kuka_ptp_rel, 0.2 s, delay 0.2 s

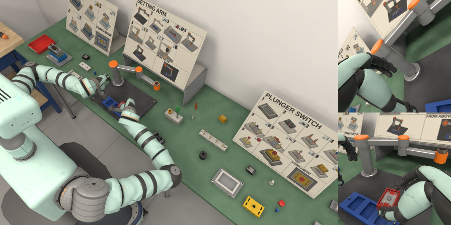R joints 54 34 -61 113 45 -60 115, 432 79 106, -10 71 -70, 99 13 0, 20, tips 14 16 104, 13 61 105, 5 38 53. L joints 52 56 -57 128 70 -132 143, 458 219 114, 19 12 -98, -88 -42 -22, 68, tips 13 1 105, 18 -79 105, 3 -79 106. Torso joints 320. Base. Camera 66 -523 1089, 41 34 -85, 63 -77 0

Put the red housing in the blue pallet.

R: PTP_REL {A1 -0.88, A2 -1.41, A3 -1.35, A4 -1.64, A5 -3.32, A6 -0.36, A7 2.26}
R: GRIP(5.1)
L: PTP_REL {A1 -3.61, A2 6.57, A3 2.90, A4 -1.44, A5 -5.28, A6 8.94, A7 3.99}
SET_torso({t1 -1.4})
